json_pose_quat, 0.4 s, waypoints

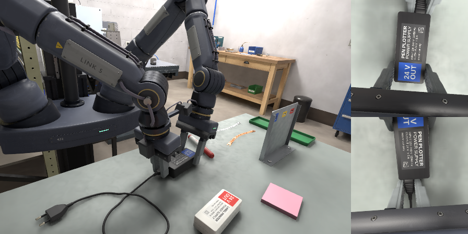R 479 114 22, -5 18 -98, 97 26 0, 18. L 462 219 20, 7 -26 -96, -97 -24 0, 50. Camera 848 -125 359, -74 55 -39, 57 82 7
{"right": {"position": [0.479, 0.114, 0.022], "rotation": [0.077, -0.607, -0.789, -0.058], "gripper": 0.018}, "left": {"position": [0.462, 0.219, 0.020], "rotation": [0.081, 0.781, -0.610, 0.108], "gripper": 0.050}}

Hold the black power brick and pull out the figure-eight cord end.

{"right": {"position": [0.482, 0.104, 0.021], "rotation": [0.070, -0.608, -0.789, -0.051], "gripper": 0.000}, "left": {"position": [0.461, 0.226, 0.020], "rotation": [0.077, 0.783, -0.609, 0.104], "gripper": 0.040}}
